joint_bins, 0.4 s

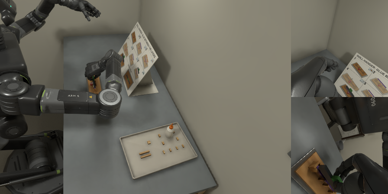R joints 89 28 -82 93 125 -78 -118, 421 9 75, 11 49 -86, -98 22 0, 4, tips 15 36 124, 24 56 125, 5 55 125, -10 43 56, -22 42 51. L joints 80 55 -31 120 59 -90 106, 542 229 329, 46 -64 -61, -78 -63 7, 96, tips 15 12 123, 21 -106 124, 4 -106 125, -13 -107 122, -28 -104 102. Torso joints 179. Base. Camera 151 -847 818, 44 55 -71, 84 -54 9

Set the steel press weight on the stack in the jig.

125 128 127 128 126 129 127 0 128 126 130 128 129 129 128 129 129 128 128 128 128 128 128 128 128 128 128 128 128 128 255 128 128 128 128 128 128 128 128 128 128 128 128 128 128 128 128 128 128 128
